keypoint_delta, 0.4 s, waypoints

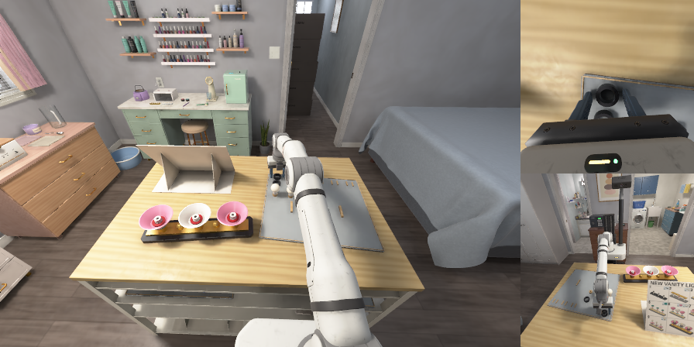R 93 667 807, -1 100 10, 100 0 8, 56. Base. Camera 1514, 0 63 78, 100 0 0

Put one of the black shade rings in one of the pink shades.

R500500501521500500479500496 B500500501
